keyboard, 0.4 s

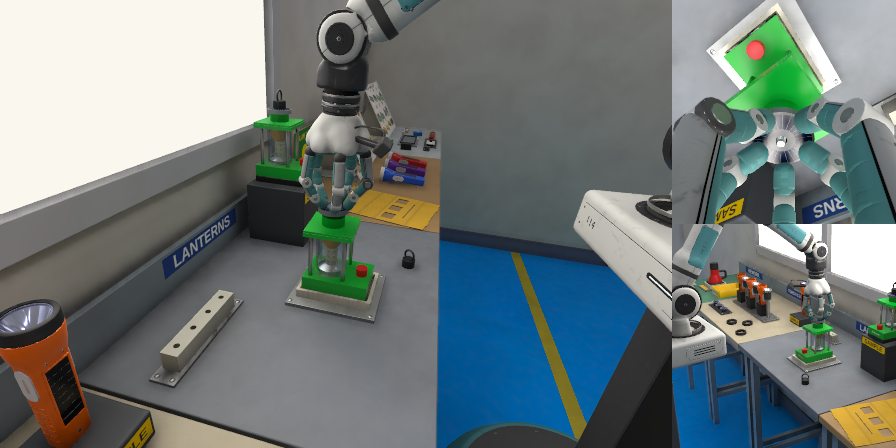R 9 237 596, -1 100 3, -97 -2 23, 34, tips 0 -24 147, 24 -7 146, 12 16 144, -18 24 148, -20 -6 144. Camera 428, 2 43 90, 100 -5 0

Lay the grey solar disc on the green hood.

> f7 w1 x15 middle -1 0 0 little 1 0 0
